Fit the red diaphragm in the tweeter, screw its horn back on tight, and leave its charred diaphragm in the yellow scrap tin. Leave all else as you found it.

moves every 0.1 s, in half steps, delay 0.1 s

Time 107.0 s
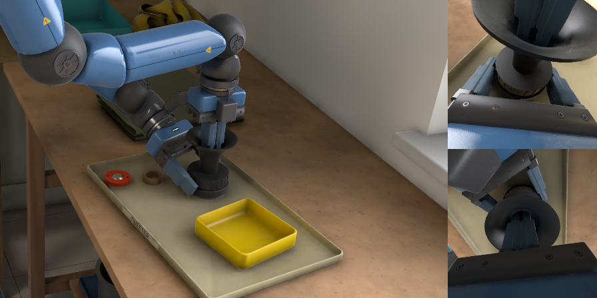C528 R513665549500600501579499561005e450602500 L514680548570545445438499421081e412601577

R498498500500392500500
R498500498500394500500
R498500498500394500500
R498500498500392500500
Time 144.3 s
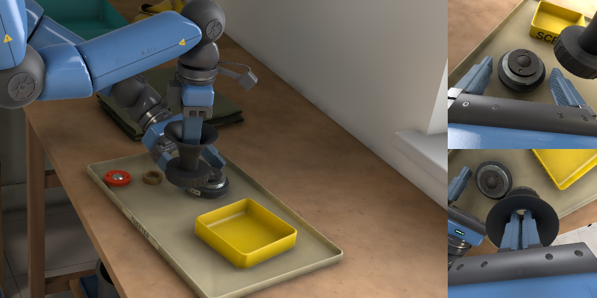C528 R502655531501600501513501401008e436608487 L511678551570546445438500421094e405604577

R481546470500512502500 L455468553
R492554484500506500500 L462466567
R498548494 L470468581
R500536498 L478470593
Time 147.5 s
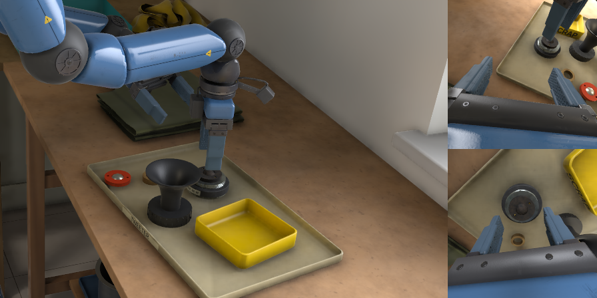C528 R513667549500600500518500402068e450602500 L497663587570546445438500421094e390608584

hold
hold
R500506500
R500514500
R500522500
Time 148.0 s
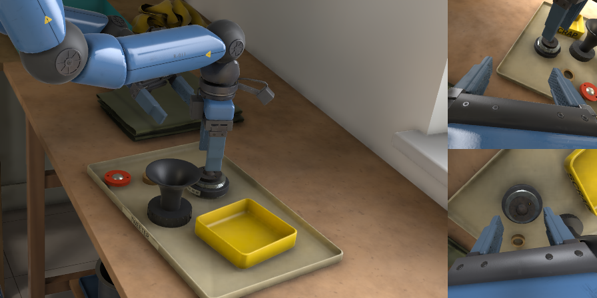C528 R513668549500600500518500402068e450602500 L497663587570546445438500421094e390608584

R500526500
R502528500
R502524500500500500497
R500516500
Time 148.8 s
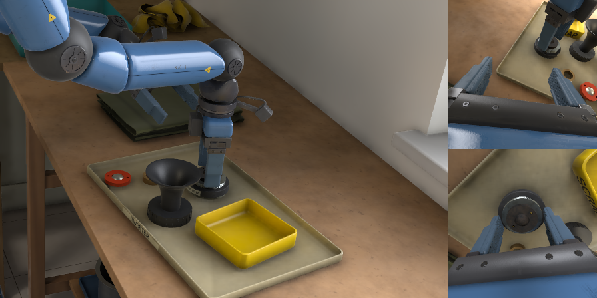C528 R513676549500600500518500402068e452601501 L497663587570546445438500421094e390608584

hold
R500500500500500500497
hold
R500500500500500500497
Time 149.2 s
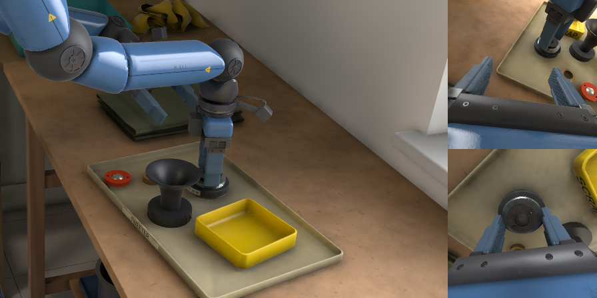C528 R513676549500600500518500402062e452601501 L497663587570546445438500421094e390608584

hold
R500498500500500500497
hold
R500500500500500500497
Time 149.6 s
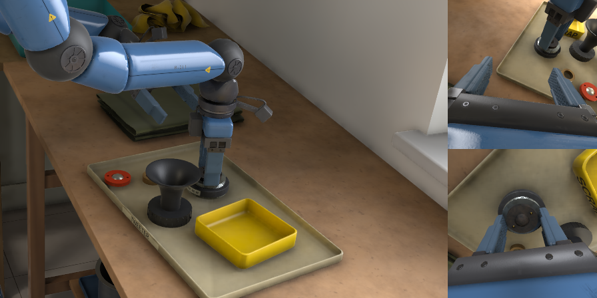C528 R513676549500600500518500402056e452601501 L497663587570546445438500421094e390608584

hold
R498500500500500500497
hold
R500498500500500500497
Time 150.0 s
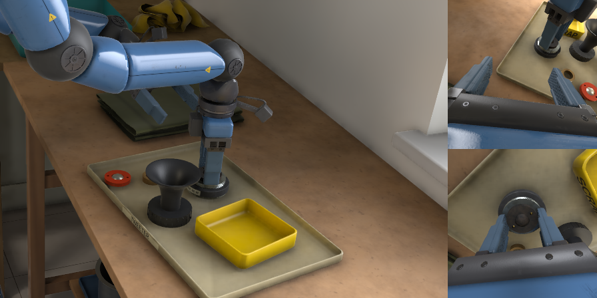C528 R513676549500600500518500402050e452601501 L497663587570546445438500421094e390608584

hold
R500500500502500500497
R500500500
R500500500500500498497
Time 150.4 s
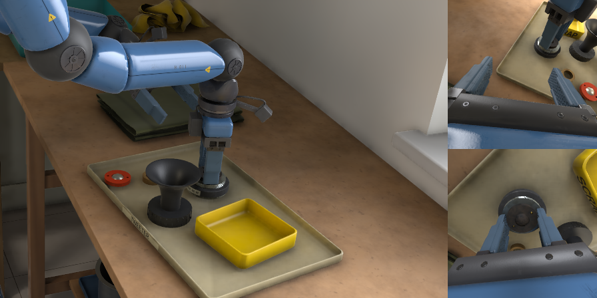C528 R513676549500600500518500402048e452601501 L497663587570546445438500421094e390608584

R500498500500500498497
R500496500500500500497
R500494500500500500497
R500490500
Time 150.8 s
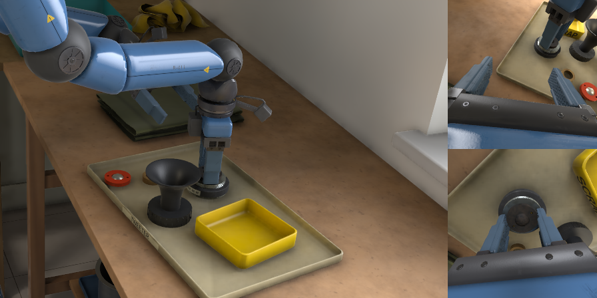C528 R513676549500600500518500402048e451601501 L497663587570546445438500421094e390608584

R500484500
R500476498500502500497
R504472490500510502500
R508470482500522502500
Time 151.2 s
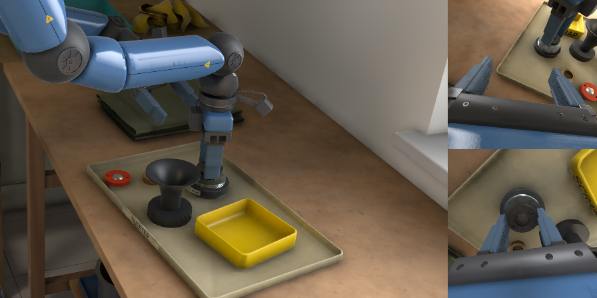C528 R513672549501600500517500401048e451602501 L497663587570546445438500421094e390608584

R513474470500540500500
R519482455500558500500
R523490443500572500500
R526496437500580500500
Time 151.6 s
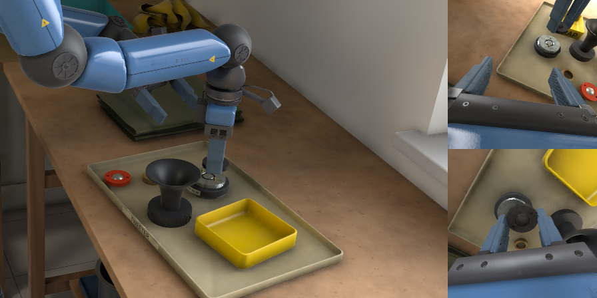C528 R516667543500600500487501401048e450603497 L497663587570546445438500421094e390608584

R526500435498582500500
R528498437498584500500
R528498437500584500500
R528500435500584500500
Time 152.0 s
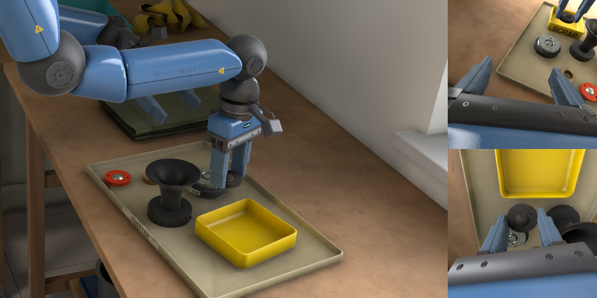C528 R522666529500600500431500428048e451603493 L497663587570546445438500421094e390608584

R526504437500582500500
R525506443500576500500
R521512453500562500500
R515516464498546500500
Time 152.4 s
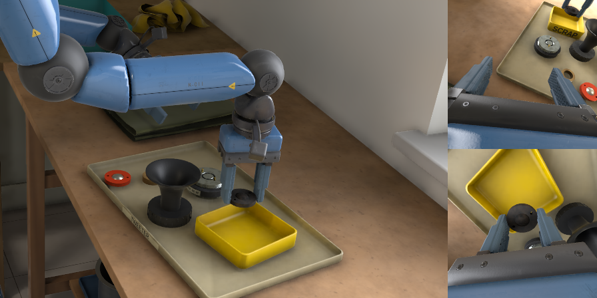C528 R528667515500600501402500482048e453603489 L497663587570546445438500421094e390608584

R509518478498528500500
R504518492500512500500
R500512498500504500500
hold
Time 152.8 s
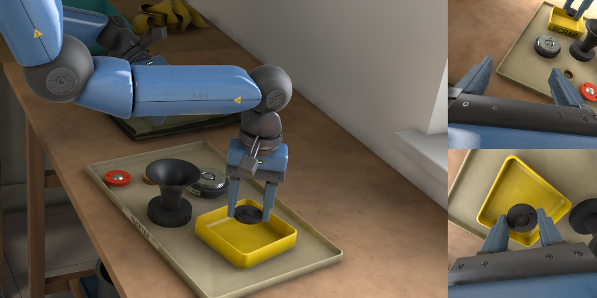C528 R531671510500600500400500506048e454603487 L497663587570546445438500421094e390608584

hold
R498506500
R498516502
R498524502
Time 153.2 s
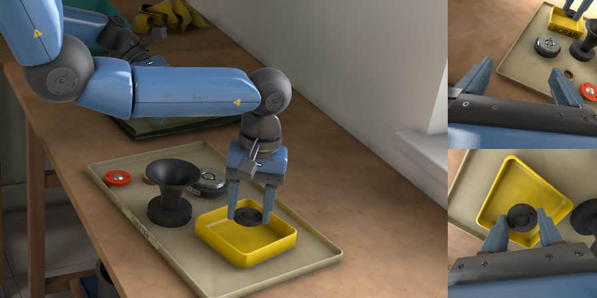C528 R531672509500600500400500506048e455603487 L497663587570546445438500421094e390608584

R498530502
R498532502
R500528502
R500516500
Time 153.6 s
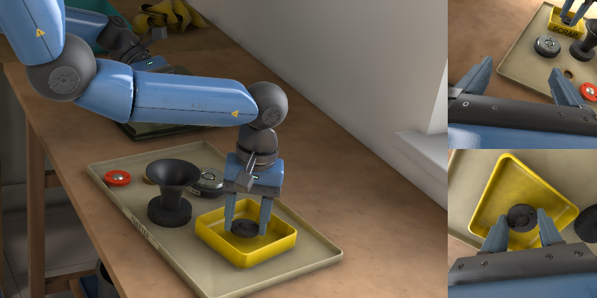C528 R530679510500600500400500506048e455602488 L497663587570546445438500421094e390608584

R500508500500500498510
hold
R498500500500500500500
hold
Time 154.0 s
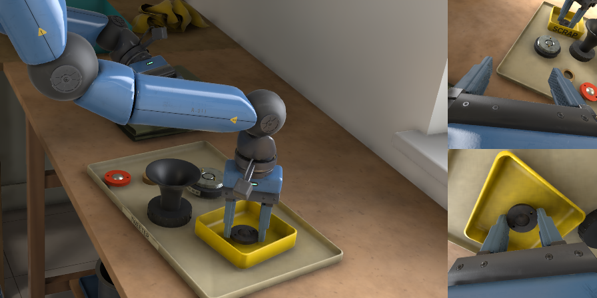C528 R530681510501600500400501506048e456602488 L497663587570546445438500421094e390608584

hold
hold
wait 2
R500494500
R500488500
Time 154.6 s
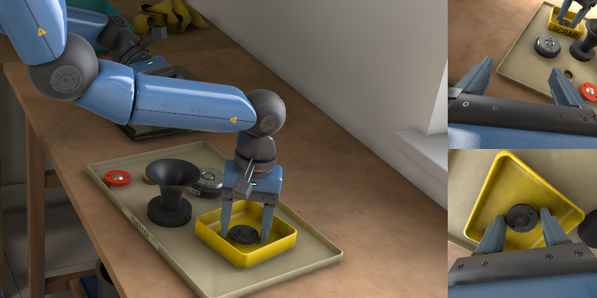C528 R530681510500600500400500506058e456602488 L497663587570546445438500421094e390608584

R500474500
R500458500
R500442500
R498432500
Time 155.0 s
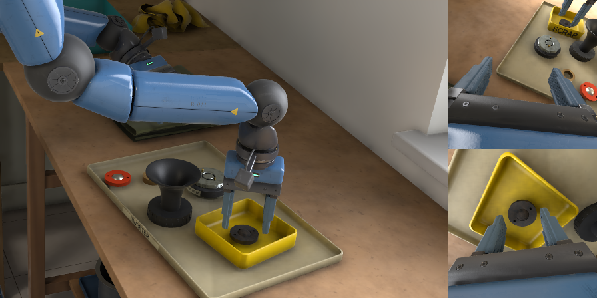C528 R530676510501600500400501506058e455603488 L497663587570546445438500421094e390608584

R492432502500494500500
R484438508500484502510
R470452519500470502500
R453468529500452500500
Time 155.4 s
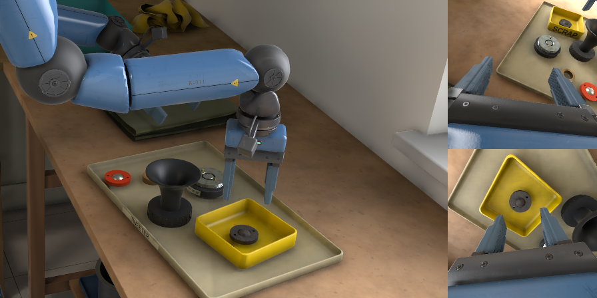C528 R529661511500600500400500500058e452604487 L497663587570546445438500421094e390608584

R435484538500434500500
R423494546500422500500
R417498550500418500500
R419500550500416500500
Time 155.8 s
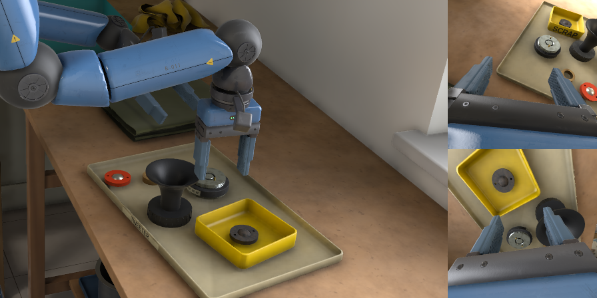C528 R515656519501600500411501454068e442607487 L497663587570546445438500421094e390608584

R419500548500414502500
R421500548500414502500
R423500548500414500500
R423502546500416500500
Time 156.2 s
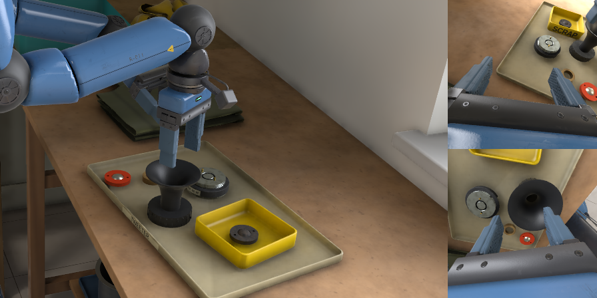C528 R497656530500600500458500409068e432609485 L497663587570546445438500421094e390608584

R423502546500416502500
R427500546500416502500
R435508540500424500500
R445520533502438500500
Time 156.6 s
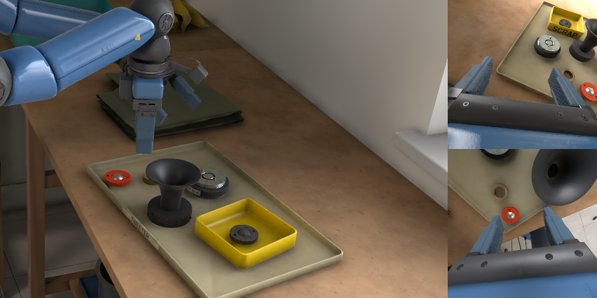C528 R480657541501600499522499402068e426609483 L497663587570546445438500421094e390608584

R461538523502456502500
R474550515500472502500
R488554508500486502500
R498552502
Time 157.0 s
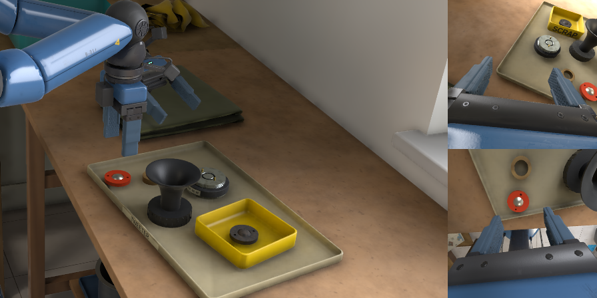C528 R471664546500600500555499417068e424610481 L497663587570546445438500421094e390608584

R500538500
R500524500
R500512500
hold
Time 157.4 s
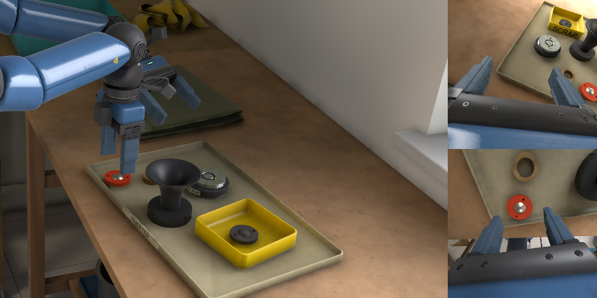C528 R471673546500600500557500418068e424610482 L497663587570546445438500421094e390608584

hold
R500504502
R500514502
R500522504
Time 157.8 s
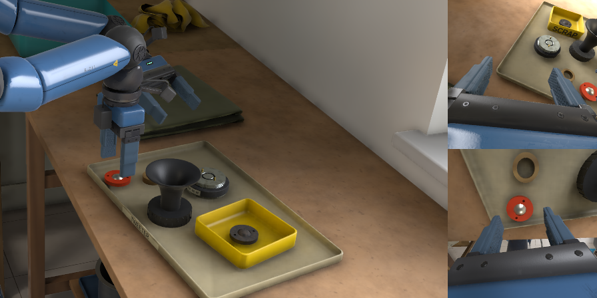C528 R471675547500600500557500418068e424610482 L497663587570546445438500421094e390608584

R500528504
R500528504
R500524504500500498497
R500516502
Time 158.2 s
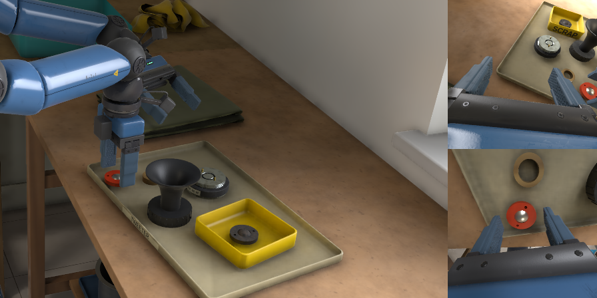C528 R471681548500600500557500418068e425609483 L497663587570546445438500421094e390608584

R498508500
R500502500
R500500500500500500497
hold
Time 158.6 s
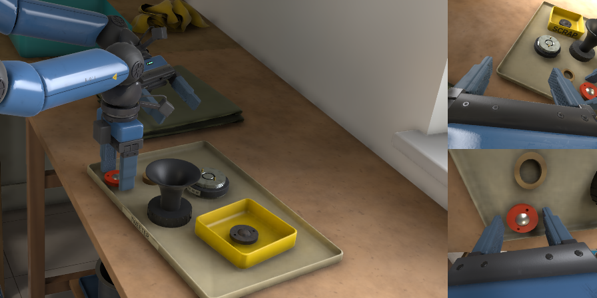C528 R471682548501600500557499418062e425609483 L497663587570546445438500421094e390608584

R500500500500500500497
hold
R500500498500500500497
hold
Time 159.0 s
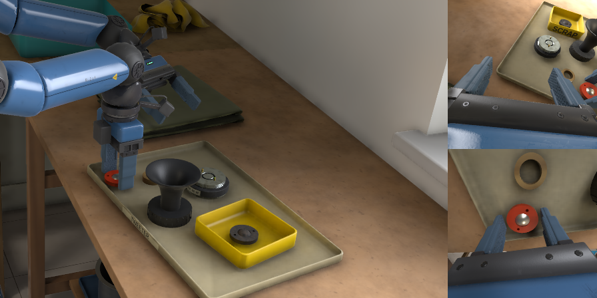C528 R471682548501600500557499418056e425609483 L497663587570546445438500421094e390608584

R500500500500500500497
hold
R500498500500500500497
hold
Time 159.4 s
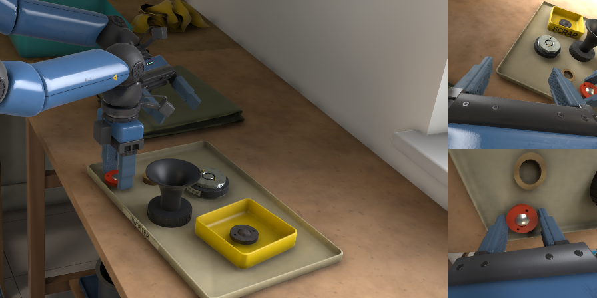C528 R471683548501600500557499418050e425609483 L497663587570546445438500421094e390608584

R498500500500500500497
hold
R500500500500500500497
hold
R500500500500500500497
R500500500500500500497
R500500500500500500497
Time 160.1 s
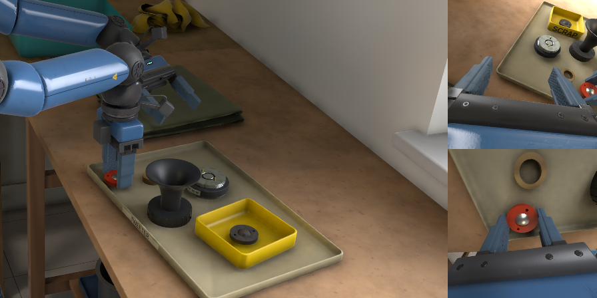C528 R471682548501600500557499418048e425609483 L497663587570546445438500421094e390608584

R500500500500500500497
hold
hold
R500502500500500500497
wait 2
R500498500
R500494500
R500480500
R502468500500502500500
R510458498500506500500
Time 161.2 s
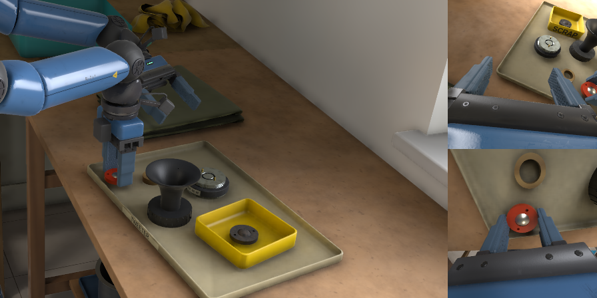C528 R471680548501600500557499418048e425609483 L497663587570546445438500421094e390608584

R522454499500514500500
R546462503500528502500
R568472504500542502500
R590484504500554500500
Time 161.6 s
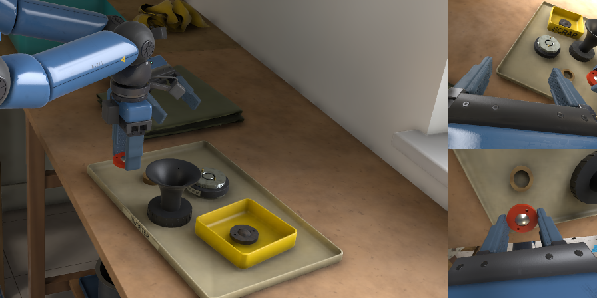C528 R476671548500600500546500411048e427609485 L497663587570546445438500421094e390608584

R604496503500562498500
R606500505500564500500
R600502505500560500500
R584508504500550498500
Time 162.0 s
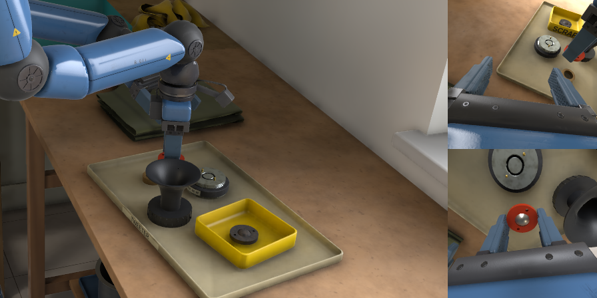C528 R498670549500600500503500400048e440606494 L497663587570546445438500421094e390608584

R564512500500538498500
R538514501500524498500
R516514502500512498500
R504510500
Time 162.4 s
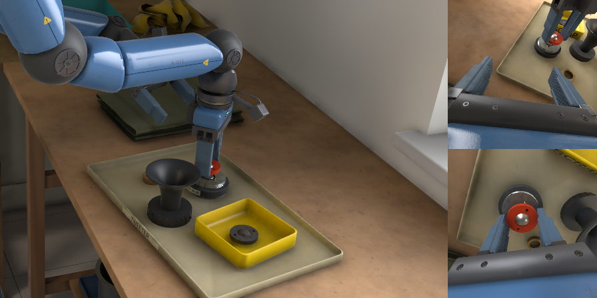C528 R513672549500600500473500404048e450602500 L497663587570546445438500421094e390608584

R500506500500500500500
R500502500
hold
hold
hold
